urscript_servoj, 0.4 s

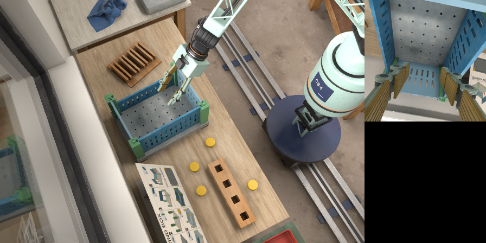R joints 22 38 118 -60 -19 34, 848 -224 269, 59 6 -80, -12 99 -1, 70. Torso joints 221. Camera 1060 443 1545, -15 -37 -92, -90 43 -3
servoj([0.3771, 0.6621, 2.0671, -1.0394, -0.3264, 0.5961])
rq_move(153)
set_torso([0.221])

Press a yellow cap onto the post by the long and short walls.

servoj([0.2757, 0.6220, 2.2162, -0.7037, -0.4451, 0.2991])
